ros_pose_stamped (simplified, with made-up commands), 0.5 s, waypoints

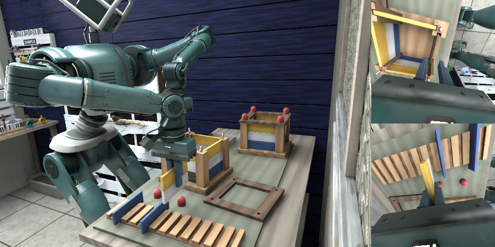R 473 -218 112, 0 0 -100, -100 2 0, 8. L 351 18 170, 0 1 -100, -99 14 0, 26. Base. Camera 820 -774 451, -47 84 -27, 88 47 -6
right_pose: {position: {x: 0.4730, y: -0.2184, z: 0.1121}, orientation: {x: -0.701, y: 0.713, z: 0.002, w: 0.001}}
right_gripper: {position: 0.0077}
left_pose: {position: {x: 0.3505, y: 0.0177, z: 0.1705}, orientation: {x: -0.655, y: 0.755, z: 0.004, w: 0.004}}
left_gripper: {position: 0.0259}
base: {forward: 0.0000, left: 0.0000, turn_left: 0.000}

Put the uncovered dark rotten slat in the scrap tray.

right_pose: {position: {x: 0.4939, y: -0.2574, z: 0.0746}, orientation: {x: -0.702, y: 0.713, z: 0.000, w: 0.003}}
right_gripper: {position: 0.0000}
left_pose: {position: {x: 0.3506, y: 0.0184, z: 0.1706}, orientation: {x: -0.655, y: 0.755, z: 0.003, w: 0.003}}
base: {forward: -0.0002, left: -0.0003, turn_left: 0.000}
